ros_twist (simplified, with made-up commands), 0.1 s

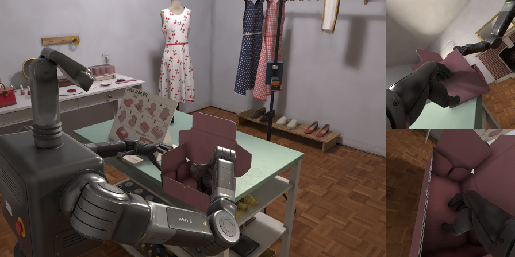R 558 -11 818, 0 -1 -100, 30 95 0, 47, tips 15 16 124, 21 77 126, 4 78 125, -13 78 121, -27 80 110. L 526 177 877, 17 -82 -55, -11 54 -83, 57, tips 15 -11 125, 21 -83 125, 4 -83 125, -13 -84 122, -27 -83 111. Base. Camera -204 -765 1516, 63 68 -37, 73 -68 0

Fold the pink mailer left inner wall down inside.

right_twist: {linear: {x: 0.000, y: 0.000, z: 0.000}, angular: {x: 0.00, y: 0.00, z: 0.00}}
right_gripper: {position: 0.043}
right_thumb: {thumb_x: 0.000, thumb_y: 0.000, thumb_z: 0.000}
right_index: {index_x: 0.000, index_y: 0.000, index_z: 0.000}
right_middle: {middle_x: 0.000, middle_y: 0.000, middle_z: 0.000}
right_ring: {ring_x: 0.000, ring_y: 0.000, ring_z: 0.000}
right_little: {little_x: 0.000, little_y: 0.000, little_z: 0.000}
left_twist: {linear: {x: 0.034, y: -0.099, z: 0.021}, angular: {x: 0.08, y: -0.03, z: -0.19}}
left_gripper: {position: 0.058}
left_thumb: {thumb_x: 0.000, thumb_y: 0.000, thumb_z: 0.000}
left_index: {index_x: 0.000, index_y: 0.000, index_z: 0.000}
left_middle: {middle_x: 0.000, middle_y: 0.000, middle_z: 0.000}
left_ring: {ring_x: 0.000, ring_y: 0.000, ring_z: 0.000}
left_little: {little_x: 0.000, little_y: 0.000, little_z: 0.000}
cmd_vel: {linear: {x: 0.000, y: 0.000}, angular: {z: 0.00}}
